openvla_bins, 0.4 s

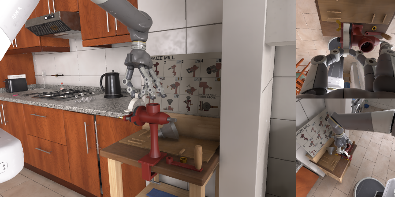R -46 -22 853, -5 100 6, 83 7 -55, 12, tips 0 -17 175, 30 108 170, 0 18 177, -30 95 176. Base. Camera 389, -4 -98 -18

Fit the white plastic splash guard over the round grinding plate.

126 134 129 120 129 117 0 128 128 128 128 128 128 128 128 128 128 128 128 128 128 128
